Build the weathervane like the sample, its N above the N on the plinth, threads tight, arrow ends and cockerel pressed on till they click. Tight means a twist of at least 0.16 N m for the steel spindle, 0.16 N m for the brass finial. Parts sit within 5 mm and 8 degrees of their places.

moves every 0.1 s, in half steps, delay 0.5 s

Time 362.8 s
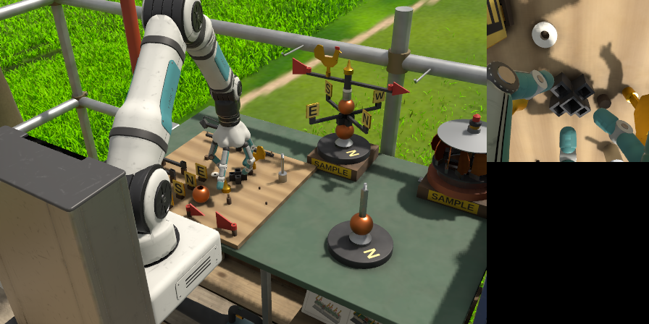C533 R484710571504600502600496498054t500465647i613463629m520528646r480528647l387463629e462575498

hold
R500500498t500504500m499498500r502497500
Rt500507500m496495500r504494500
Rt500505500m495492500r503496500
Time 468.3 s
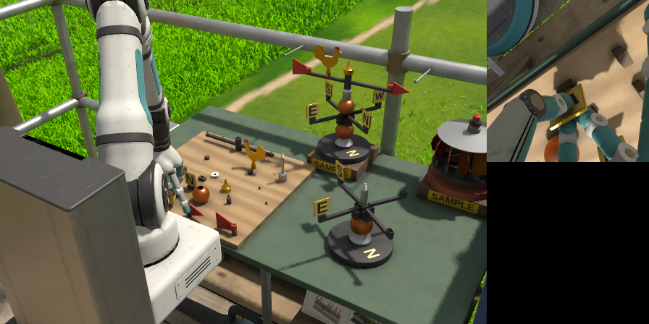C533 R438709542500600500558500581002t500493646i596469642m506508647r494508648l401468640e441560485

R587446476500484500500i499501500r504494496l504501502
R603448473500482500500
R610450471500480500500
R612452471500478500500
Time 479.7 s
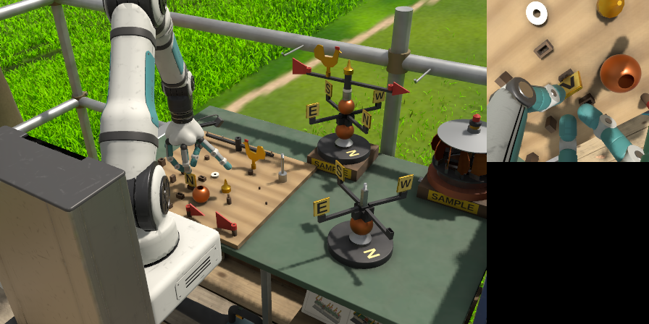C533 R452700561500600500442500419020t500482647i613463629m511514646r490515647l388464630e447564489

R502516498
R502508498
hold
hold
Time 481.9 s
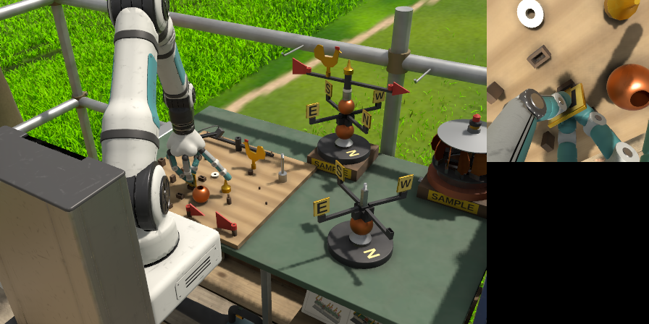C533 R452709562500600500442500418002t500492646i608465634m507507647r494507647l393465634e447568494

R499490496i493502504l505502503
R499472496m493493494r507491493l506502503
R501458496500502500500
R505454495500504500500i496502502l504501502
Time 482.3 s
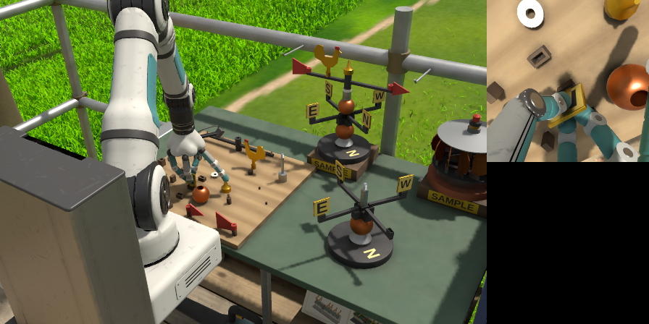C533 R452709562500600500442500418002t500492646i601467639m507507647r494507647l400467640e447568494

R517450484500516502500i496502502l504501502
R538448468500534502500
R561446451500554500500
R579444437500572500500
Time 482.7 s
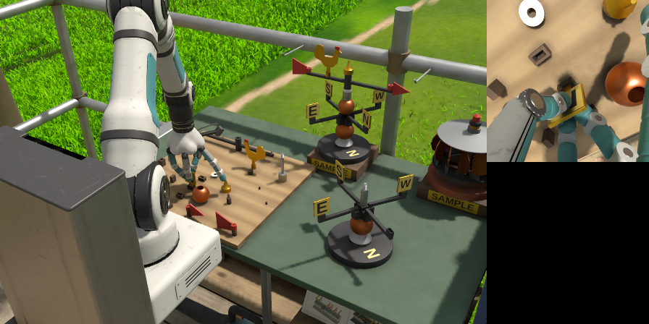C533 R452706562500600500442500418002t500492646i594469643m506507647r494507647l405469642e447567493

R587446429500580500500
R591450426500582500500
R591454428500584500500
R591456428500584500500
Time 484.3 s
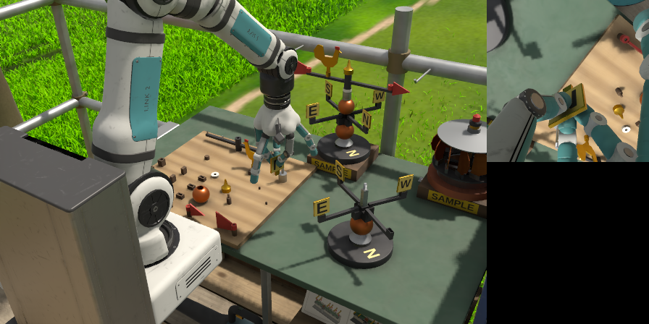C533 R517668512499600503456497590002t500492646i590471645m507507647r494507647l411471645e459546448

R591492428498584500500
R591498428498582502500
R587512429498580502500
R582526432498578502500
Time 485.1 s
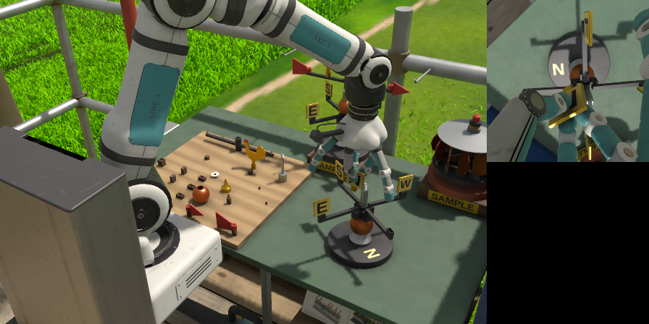C533 R555662483498600504567499574002t500492646i590471645m507507647r494507647l411471645e473550445

R498522498
hold
hold
hold
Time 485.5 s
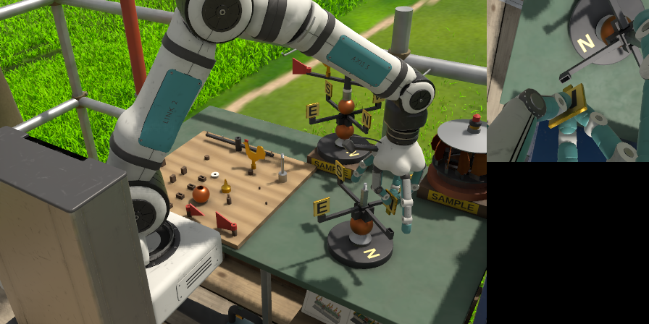C533 R570670472498600504593501536002t500492646i590471645m507508647r495507647l411471645e486555445

hold
hold
hold
R496500499
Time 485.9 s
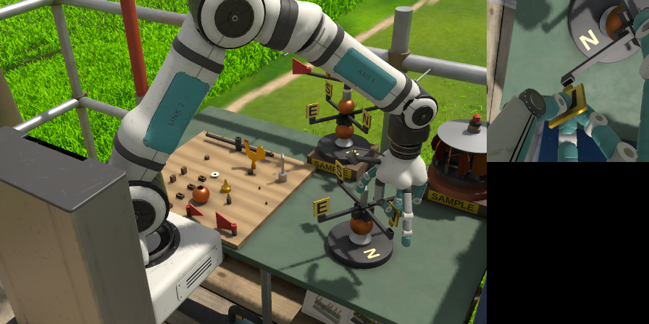C533 R571676471498600504594500533002t500492646i590471645m507507647r495507647l411471645e489557445

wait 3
R500500500498500498500m492492493r507491493
R500504502497498496500
R498508502497496496500
R498510500498496498500
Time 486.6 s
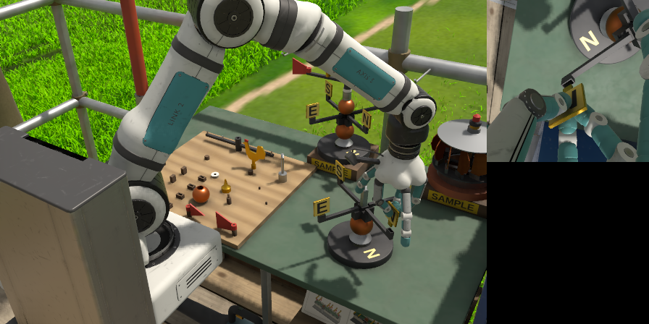C533 R571676471498600504594500533002t500492646i590471645m507507647r495507647l411471645e489557445

R498510500498498498500
R500510500
R498512498
R498512498
R498510498
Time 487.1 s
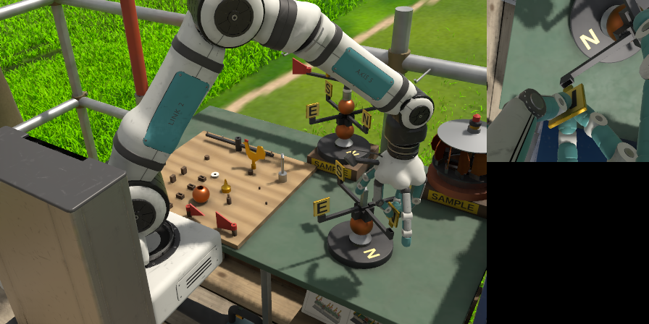C533 R571677472500600502594499535002t500492646i590471645m507507647r494507647l411471645e489557446

R498508498
R498506498
hold
Rt500509495r506491494
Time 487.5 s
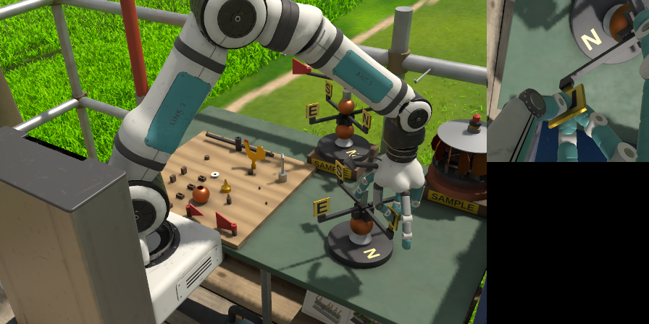C533 R571680472500600501594499535002t500492646i590471645m506507647r494507647l411471645e490558447

hold
hold
Rt500505497m496496497r503495497
Rt500501500m501500500r501500500
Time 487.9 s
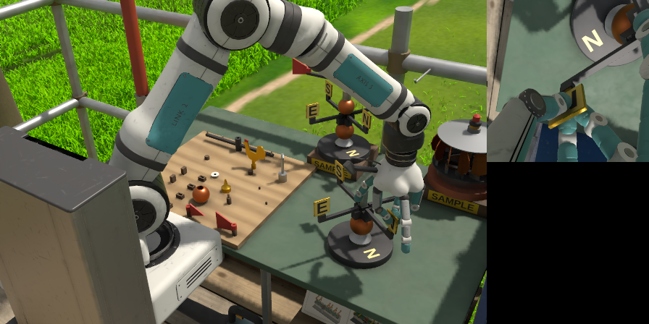C533 R571681472500600501594499535002t500492646i590471645m506507647r494507647l411471645e491558447

Rt500499500r500501500
Rm500501500
Rt500499499m500501499r499500499
Rt500499499r499501499
Rt500495499i502499499m502503499r497504499l498500499
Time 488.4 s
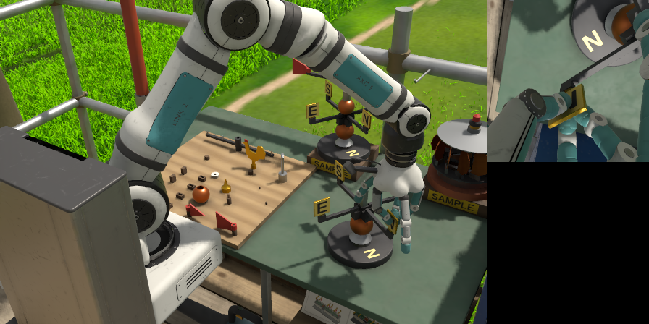C533 R571682472501600501594499535002t500492646i590471645m506508647r494507647l411471645e491558447

Rt500492500i512496493m503505500r496506500l488496493
Ri513495492l485495491
Ri513496492l485495490
Ri512496491l488496491
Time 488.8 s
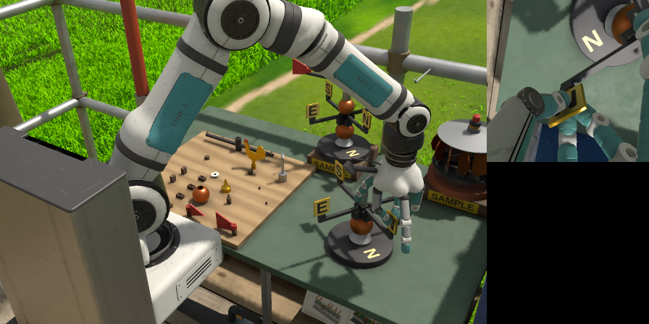C533 R571682472501600501594499535006t500490646i590471645m508509647r493508647l411471645e491558447

Ri510497492r500501500l491497493
Rl494498495
Ri504498496
Ri502499498l499500499
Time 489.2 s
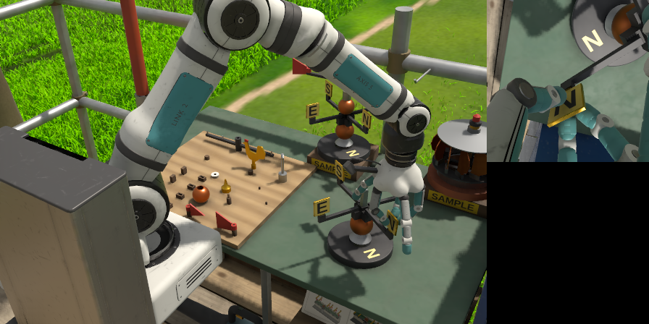C533 R571682472501600501594499535019t500482646i600468639m510513647r489514647l399467639e491558447

hold
hold
R500486498l498499498
R500472498
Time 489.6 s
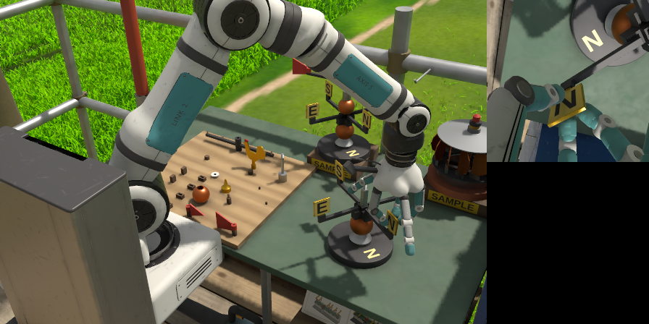C533 R571682472501600501594499535020t500482646i611464631m511514647r489515647l388463630e491558447

R498468498
R498474498l499500499
R498486500
R498494500
hold
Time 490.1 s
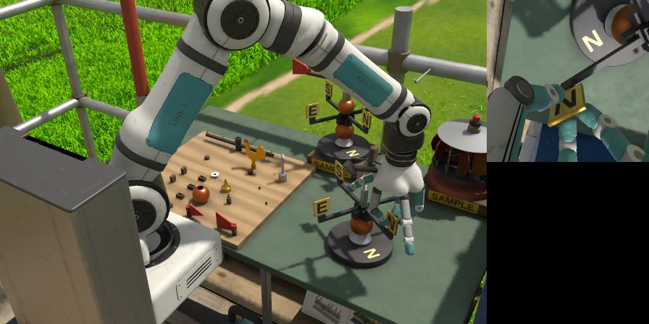C533 R571681472500600501594499535020t500482646i612463629m511514647r489515647l389464631e490558447

Rl498499498
Rt500500501m500501500
Rt500490504i497501503m506509503r494508503l502501501
Rt500467508i488504510m519527507r481527507l511504509
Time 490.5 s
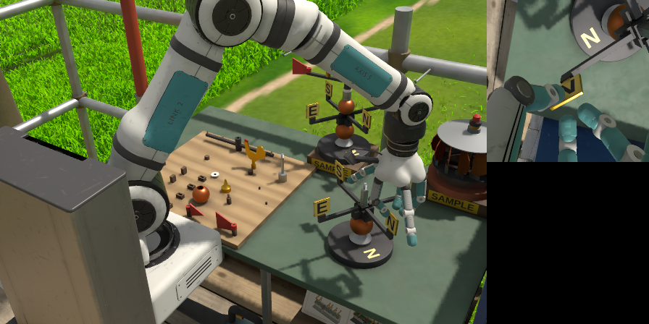C533 R571675472501600501594499535020t500482646i612463629m511514647r489515647l389464630e488556446

Rt500446504i479507515m533546504r467546504l520507514
Rt500444497i477508514m535548497r465549497l521507512
Rt500460492m525535492r475534492
hold
Rt500492497m505507497r495507497
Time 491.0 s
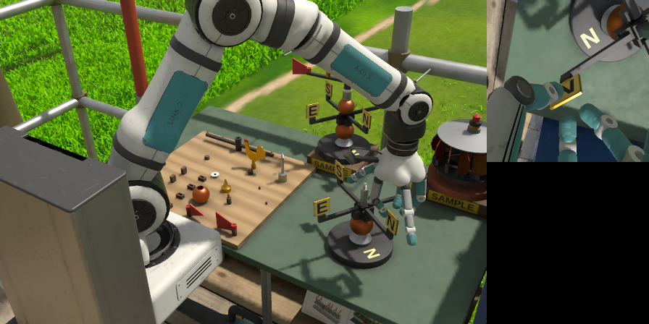C533 R571675472501600501594499535043t500469651i609464633m517523650r483523650l393465635e488556446

Rt500498499r498503499
hold
R498498498t500505500i498501500m499498500r501498500l502500500
R498488498t500509500i494502500m497496500r503496500l505501500
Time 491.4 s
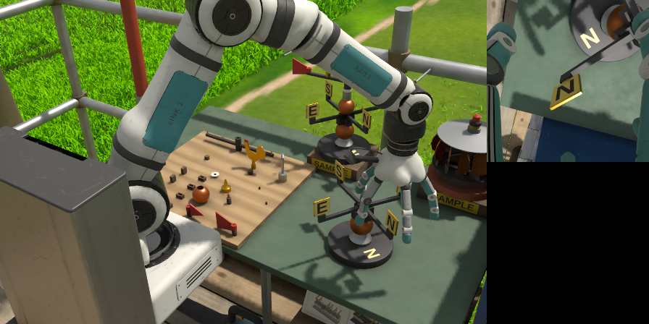C533 R571675472501600501594499535154t500414648i588472646m550569649r450568649l414472647e488556446

R494476501t500511500i492502500m495493500r505493500l508502500
R478466513t500510500i491503500m494492500r506492500l509503500
R460464525t500507500i490503500m494492500r506492500l510503500
R441470539t500505500i490503500m494492500r506492500l510504500
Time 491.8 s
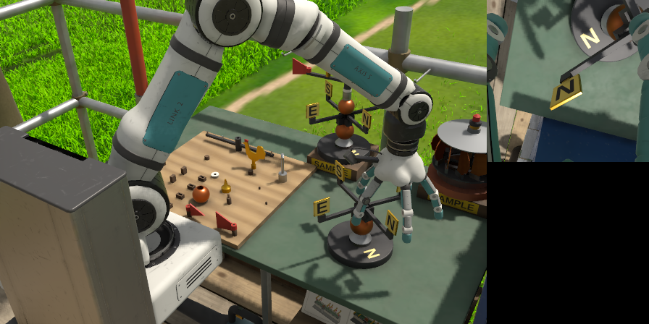C533 R571675472501600501594499535158t500410646i586472646m553573647r447573647l414472647e488556446

R425480550500498500500t500504500i490503500m494492500r506492500l510504500
R415490554t500505500i489503500m494492500r506491500l510504500
R414496557t500506500i489504500m494492500r506491500l510503500
R416502556500498502500t500507500i489504500m494492500r506491500l510503500
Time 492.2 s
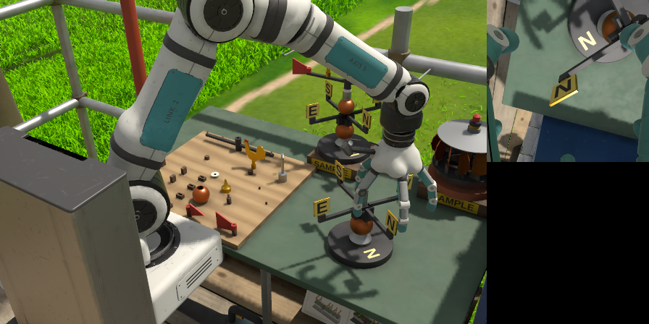C533 R567669475501600501594499535138t500424647i574476647m546563647r454563647l426476647e482553446

R416506556t500507500i489504500m494491500r507491500l511503500
R416510556t500508500i489503500m494491500r507491500l511503500
R415514554t500508500i489503500m493491500r507491500l511503500
R415516554t500508500i489503500m493491500r507491500l511504500
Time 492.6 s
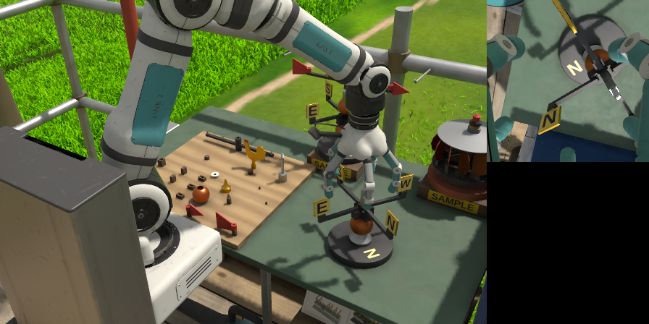C533 R552666485501600501593499536120t500430647i563479647m539554647r461554647l436480647e473550446

R416516556500498502500t500509500i489504500m493491500r507491500l511504500
R418518556t500510500i495502500m493490500r504494500l507502500
R419520553t500510500i495502500m497495500r503495500l506502500
R417522554t500511500i496501500m497496500r503496500l504501500
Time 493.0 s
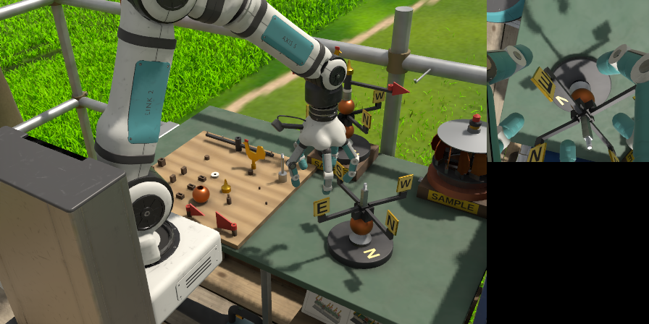C533 R531668499501600501593499536094t500440647i549484647m531543647r469542647l451484647e463547447

R417524554t500504500i499500500r501499500l501501500
R419526553500498502500t500503499i493502498m496494498r505494498l507502498
R421528553t500502500i499501500m500499500r501499500l501500500
R421530553m500500499r500499500l501500500
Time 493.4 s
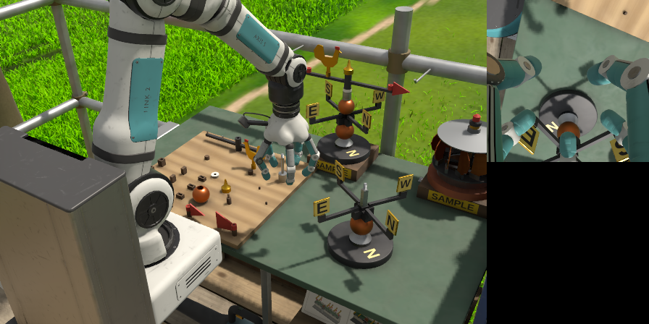C533 R513673511501600500593499537071t500452647i540487647m524533647r475534647l461487647e459546450

R421532553t500504499i496501499m498497499r502497499l504501499
R421534553502498500500t500501500i501499500m501501500r499501500l499500500
R423536551t500502500
R427540550500498502500
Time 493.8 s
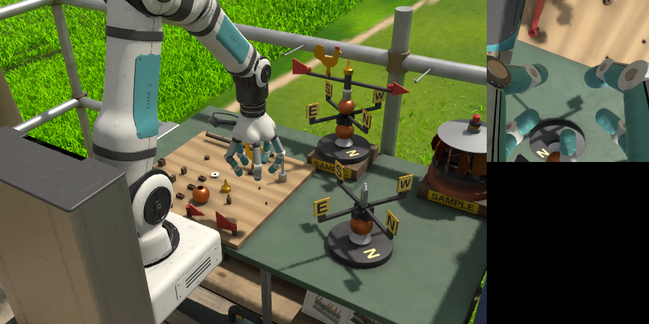C533 R495678523500600500593500538060t500458646i535489646m521529646r479529646l466489646e457548456

R430544547
R439546541
R449544531
R464542522
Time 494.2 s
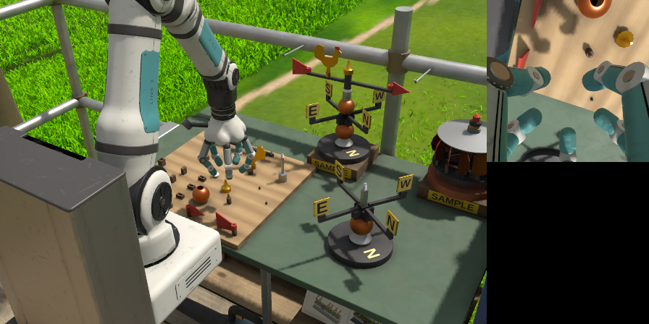C533 R477686535501600500592499539059t500461646i535488646m522529646r478530646l465489646e454550466

R477538515
R489528506
R496518499
R500508498
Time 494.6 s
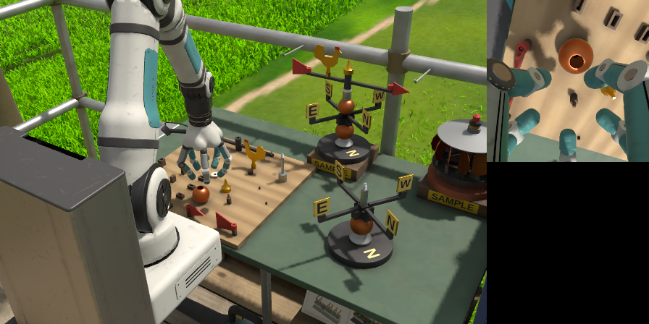C533 R465695544500600499592500539060t500462646i536488646m522530646r478531647l464488646e452555475

R500502498
hold
hold
hold
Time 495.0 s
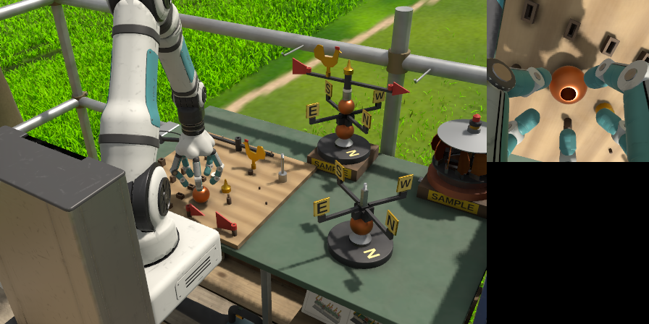C533 R460703547500600500592500539060t500462646i536488646m522530646r478531647l464488646e451560483

hold
R503498495
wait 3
R502514500
R502530500
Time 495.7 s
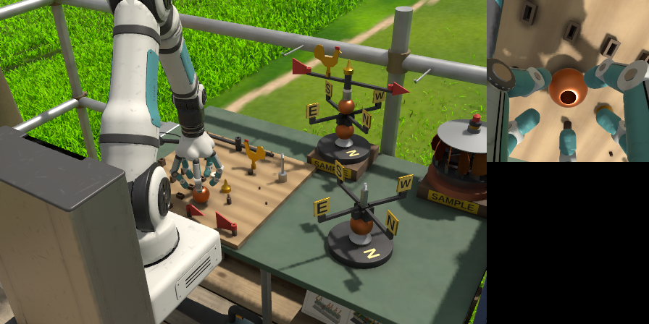C533 R460703547500600500592500539060t500462646i536488646m522530646r478531647l464488646e451560483

R500540498
R500542498
R500534498
R502522498
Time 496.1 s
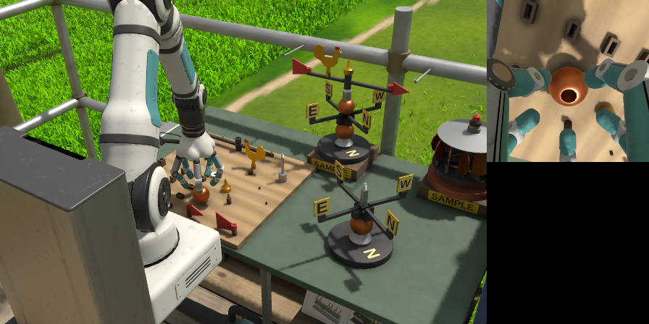C533 R460703547500600500592500539060t500462646i536488646m522530646r478531647l464488646e451560484

hold
hold
R500500498
hold
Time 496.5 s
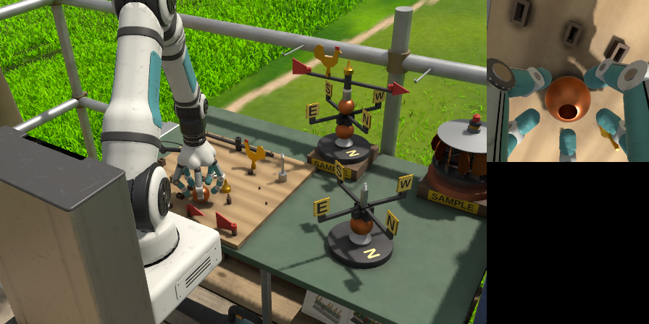C533 R460711547500600500592500539060t500462646i536488646m522530646r478531647l464488646e452564489

Rt500501500i499501500m499499500r501499500l501500500
Rt500505500i496502500m497497500r503496500l504501500
hold
Rt500505500i496501500m497496500r503496500l504502500
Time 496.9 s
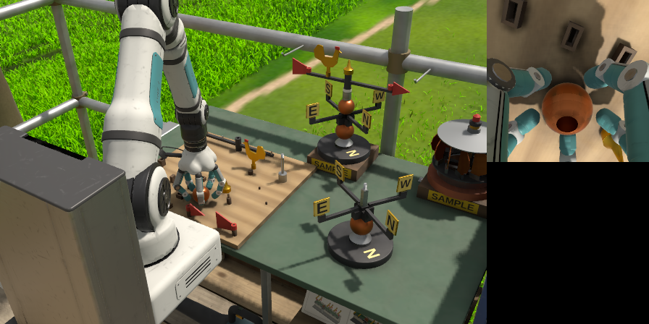C533 R460714547500600500592500539060t500462646i536488646m522530646r478531647l464488646e452566491

Rt500505500i496501500m497496500r503496500l504502500
Rt500505500i496501500m497496500r503496500l504502500
Rt500505500i496501500m497496500r503496500l505501500
Rt500499500i496501500m500499500r500499500l500499500
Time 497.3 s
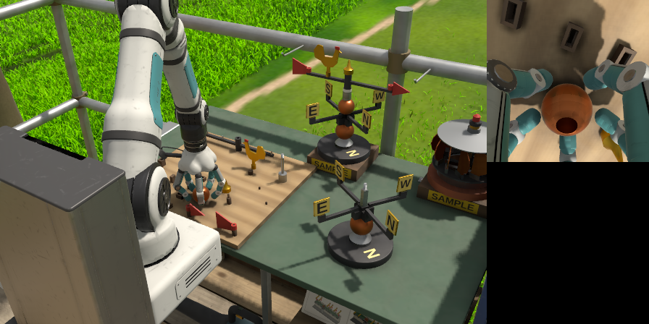C533 R460714547500600500592500539053t500466646i533489646m520528646r480528647l467489646e452566491

Rt500502499i499500499m499498499r501498499l502500499
Rt500506498i494502498m495493497r505493497l508502497
Rt500511496i489504495m492489494r509489494l514505494
Rt500512495i485505494m490487493r510486493l516506493
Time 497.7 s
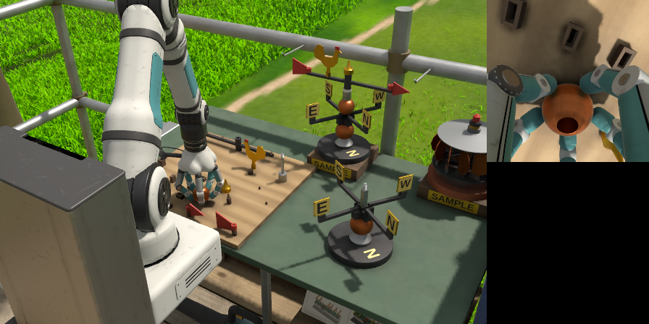C533 R460714547500600500592500539046t500469647i529490647m518525647r482525647l470490647e452566491

Rr509487493
Rl515504494
Ri487505494
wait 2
R499482496
R501466496
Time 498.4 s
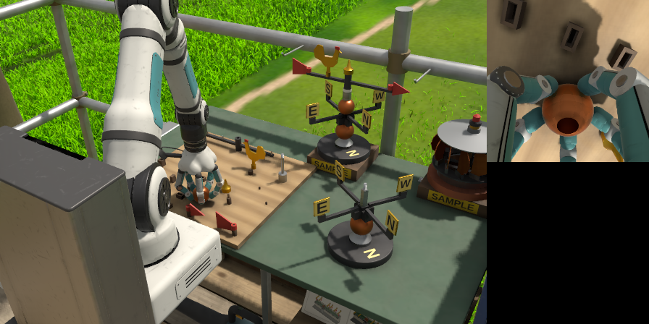C533 R460714547500600500592500539042t500471646i528491646m517524646r483524646l472491646e452566491

R507454494
R518450490
R541444479
R564440464
R583438454
R594440452500502500500
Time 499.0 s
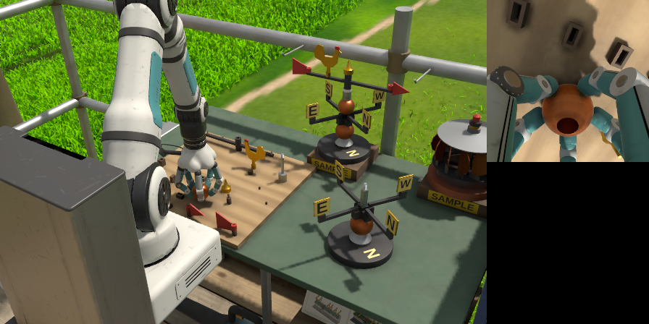C533 R460711547500600500592500539042t500471646i528491646m517524646r483524646l472491646e452564489

R598444449
R597448447500502498500
R599450447
R602452448
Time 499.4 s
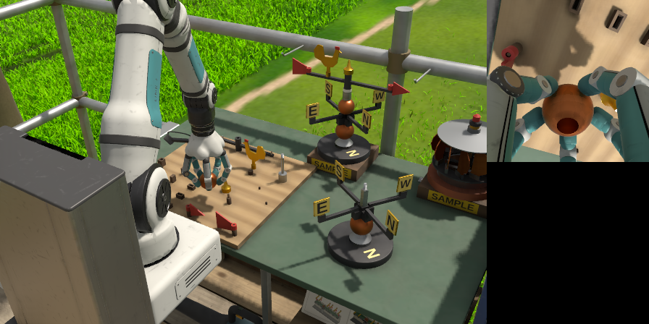C533 R471698542500600500592500539042t500471646i528491646m517524646r483524646l472491646e455555475

R602454448498502500500
R601456446
R603456446500502498500
R605458446
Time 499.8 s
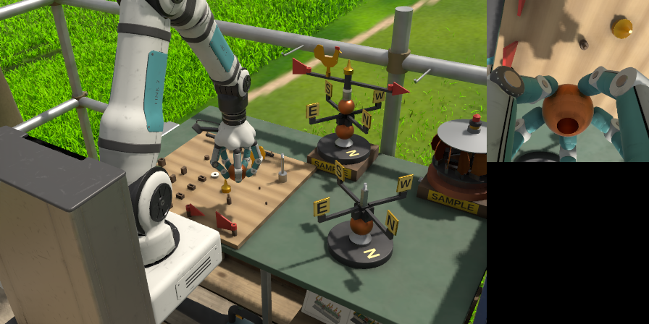C533 R489687533499600501592500538042t500471646i528491646m517524646r483524646l472491646e459551466

R605460446500502498500
R605464446
R603466446500502498500
R601470446m492487493r508487493l515505493
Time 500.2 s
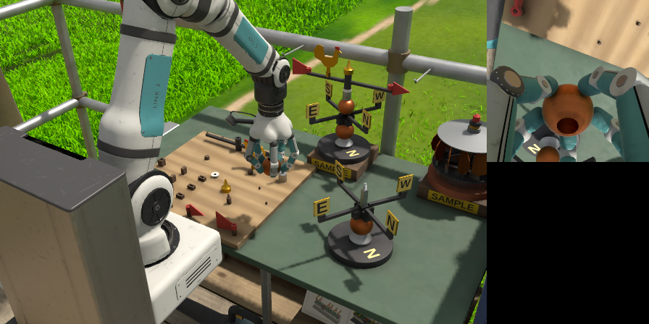C533 R511677522499600500593501537042t500471646i528491646m517524646r483524646l472491646e463549458

R594478452498502498500
R583486456
R563498467
R544510477
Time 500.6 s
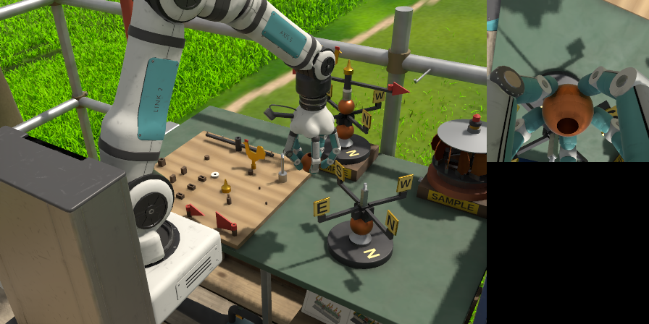C533 R537668509500600501593500536042t500471646i528491646m517524646r483524646l472491646e471550454

R522518487
R505520495
R498512498
hold
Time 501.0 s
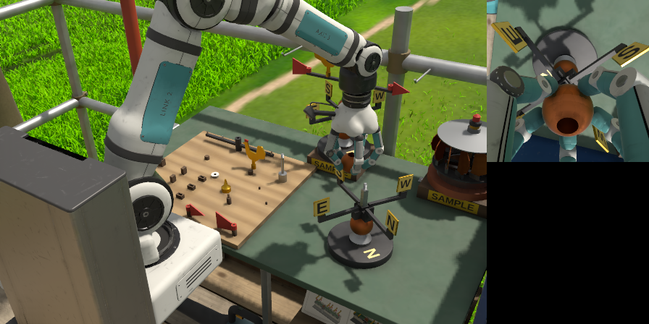C533 R557664500500600500594500535042t500471646i528491646m517524646r483523646l472491646e479553453

hold
hold
hold
R498500498
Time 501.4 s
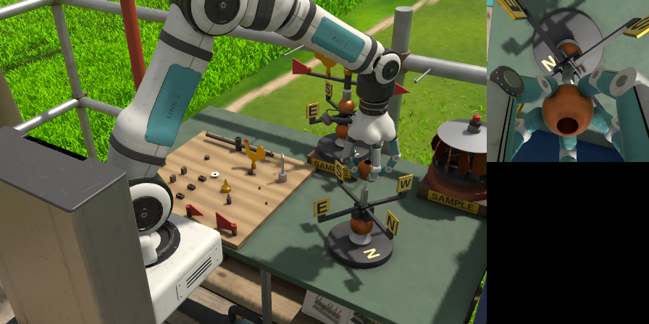C533 R562668497500600500594500535042t500471646i528491646m517524646r483523646l472491646e482555454

R496500501
hold
R498498498
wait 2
R500500498
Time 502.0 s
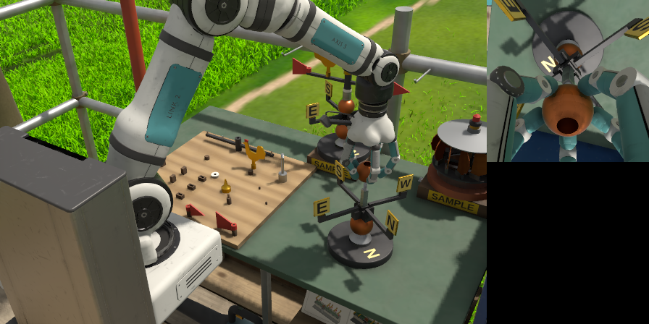C533 R561668498500600500594500535042t500471646i528491646m517524646r483523646l472491646e482555454

R500504498502502502500
R500508498
R499510496500500500500
R499510496
R500510498
R498510498
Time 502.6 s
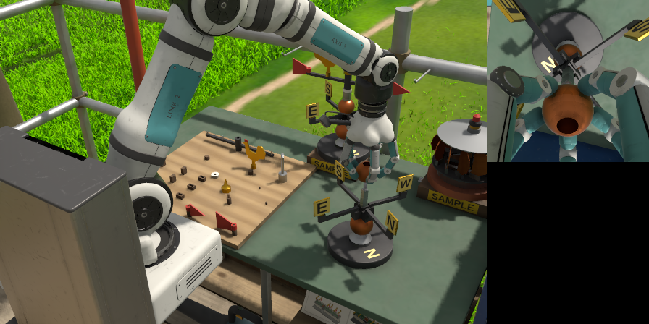C533 R561668498500600500594500535042t500471646i528491646m517524646r483523646l472491646e482555454

R498508498
R498508498
R500508498
R500510498
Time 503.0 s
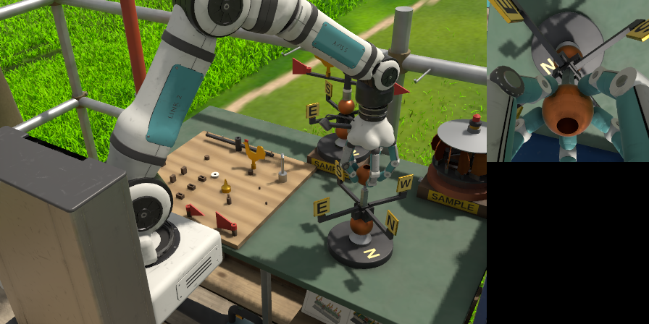C533 R561670497500600500594500534042t500471646i528491646m517524646r483523646l472491646e483556454

R500508498
R498508498
R498508498
R498506498
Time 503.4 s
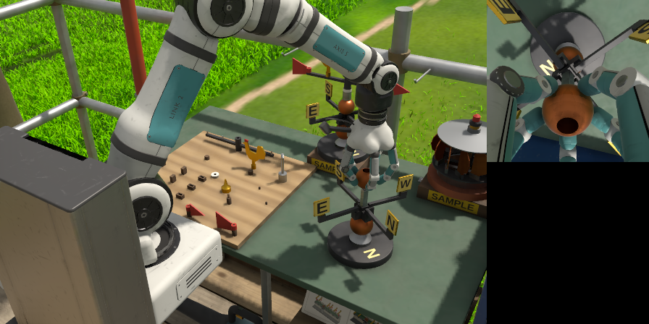C533 R561673498500600500594500534042t500471646i528491646m517524646r483523646l472491646e484556455

hold
R500500498
hold
hold
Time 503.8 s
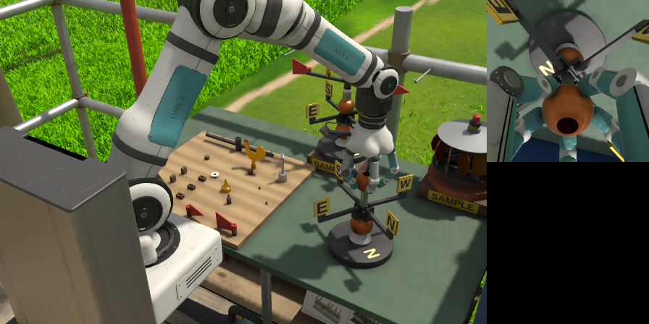C533 R561675497500600500594500534042t500471646i528491646m517524646r483523646l472491646e485557455

R498510498
R498522498
R498530498t500512495i486505494m492488495r507487494l515504494
R500530498
R500524498
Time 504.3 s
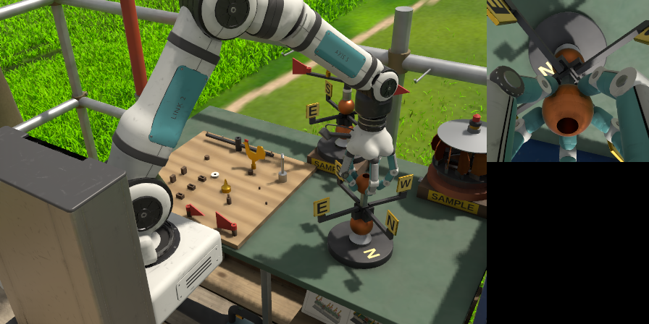C533 R561676498500600500594500534042t500471646i528491646m517524646r483523646l472491646e486557456

R498518498
R498512498
R498510498
R500506498
